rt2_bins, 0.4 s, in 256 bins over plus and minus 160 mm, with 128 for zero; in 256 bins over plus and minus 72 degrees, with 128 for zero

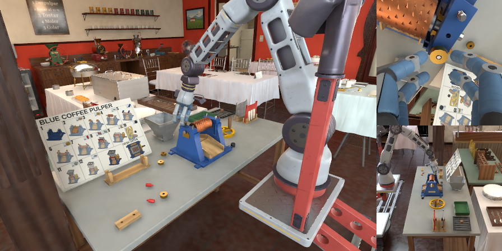R 822 59 185, 23 12 -97, -46 89 0, 32, tips 19 -24 147, 18 24 147, -18 24 146, -18 -24 147. Base. Camera 107 699 550, 67 -64 -38, -70 -71 -3

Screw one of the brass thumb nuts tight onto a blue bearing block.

0 124 132 124 128 128 179 189 128 128 128 128 128 128 128 128 128 128 128 128 128 128 128
